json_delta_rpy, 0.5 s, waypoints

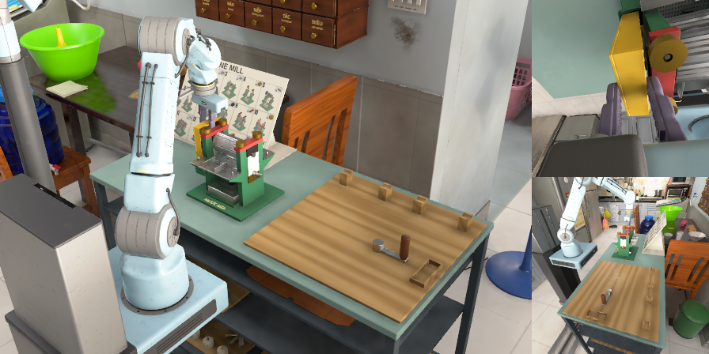R 494 265 213, 0 7 -100, -2 -100 -7, 26. Base. Camera -562 -893 955, 64 57 -52, 65 -76 -3

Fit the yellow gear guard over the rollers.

{"arm": {"position": {"x": -0.7, "y": -0.8, "z": 0.0}, "grip": 0.56}, "base": {"forward": 0.0, "left": 0.2, "turn_left": 0.0}}
